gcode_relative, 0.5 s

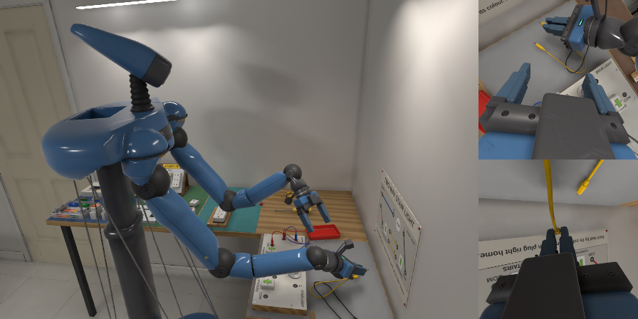R 769 -172 86, 82 24 -52, -32 94 -7, 10. L 644 -55 217, 36 -52 -77, -83 -56 -1, 89. Base. Camera 332 -1032 888, 2 93 -36, 100 -4 -6

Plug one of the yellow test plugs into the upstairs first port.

T1 G91 G1 X-10.6 Y2.2 Z105.0 A-16.1 B-7.5 C10.9 S0.0
T2 G91 G1 X-9.0 Y-7.6 Z-0.4 A-0.3 B-0.6 C1.0 S89.1
